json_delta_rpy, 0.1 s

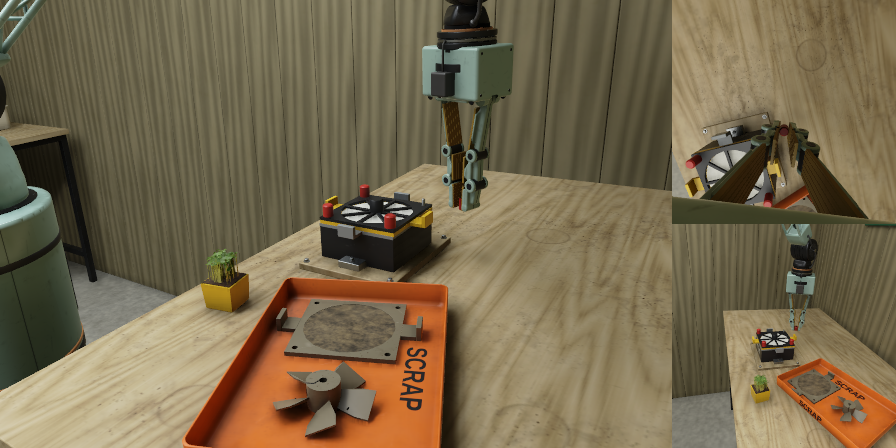R 504 -658 108, 1 -1 -100, -37 -93 1, 16. Base. Camera -371 -1000 408, 77 53 -35, 55 -83 -5

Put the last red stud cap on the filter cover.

{"arm": {"position": {"x": -3.8, "y": 17.5, "z": 6.4}, "grip": 0.00}}
